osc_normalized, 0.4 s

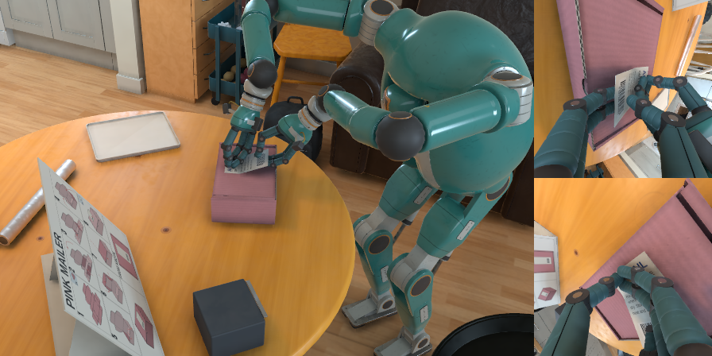R 576 -127 91, 44 17 -88, -82 -32 -47, 0, tips 0 -8 145, 12 0 145, -12 1 145. L 501 -91 107, 59 -32 -74, 65 -36 67, 9, tips 0 14 145, 12 -12 147, -12 -13 146. Base. Camera 1098 989 970, -39 -69 -60, -88 46 4

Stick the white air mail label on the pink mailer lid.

[0.000, 0.000, 0.000, 0.000, 0.000, 0.000, 1.00, 0.000, 0.000, 0.000, 0.000, 0.000, 0.000, 0.000, 0.000, 0.000, 0.000, 0.000, 0.000, 0.000, 0.000, 0.000, 0.28, 0.000, 0.068, 0.000, 0.000, -0.122, -0.012, 0.000, -0.073, 0.000, 0.000, 0.000, 0.000]
